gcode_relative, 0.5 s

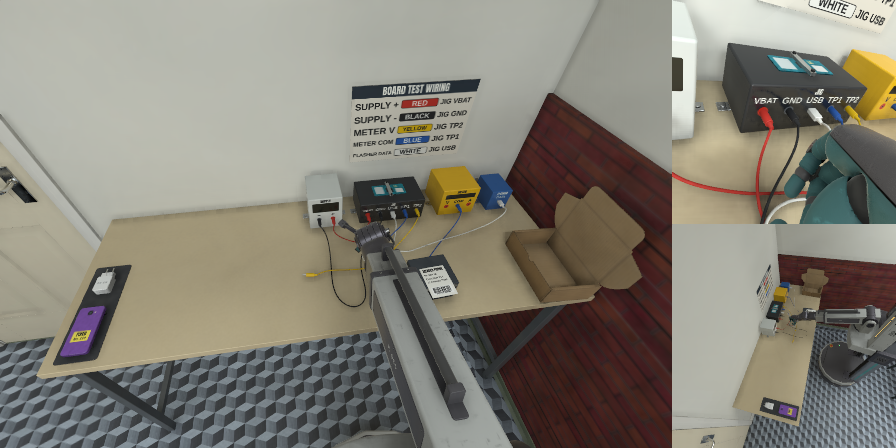R 700 80 67, 20 26 -94, 81 -59 0, 6, tips 18 29 104, 18 65 105, 6 36 86, -8 31 78, -18 32 70. Base. Head 0 46. Camera 34 171 849, 69 0 -72, 0 -100 0

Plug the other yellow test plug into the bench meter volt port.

G91 G1 X-61.5 Y110.7 Z-21.3 A0.3 B-0.2 C22.5 S6.5
